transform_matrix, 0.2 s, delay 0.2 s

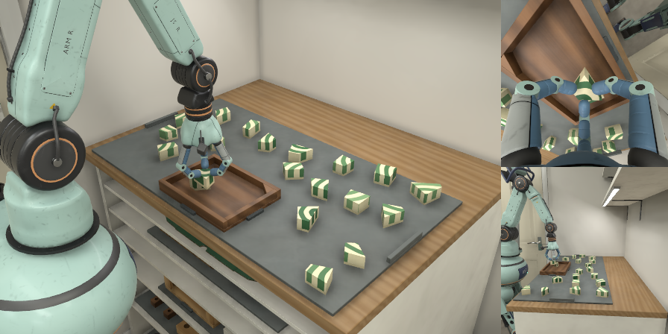R 336 -7 956, 2 -1 -100, -39 92 -2, 26, tips 0 -21 132, 18 10 132, -18 10 132. Base. Camera -277 -825 1592, 58 63 -52, 72 -69 -3
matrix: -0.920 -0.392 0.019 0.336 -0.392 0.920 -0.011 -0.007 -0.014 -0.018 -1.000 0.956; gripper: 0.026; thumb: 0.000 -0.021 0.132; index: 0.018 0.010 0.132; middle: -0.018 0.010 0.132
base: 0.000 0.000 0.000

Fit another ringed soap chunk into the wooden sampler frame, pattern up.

matrix: -0.927 -0.375 0.019 0.337 -0.375 0.927 -0.011 -0.007 -0.014 -0.017 -1.000 0.946; gripper: 0.011; thumb: 0.000 -0.014 0.128; index: 0.009 0.005 0.127; middle: -0.009 0.005 0.127
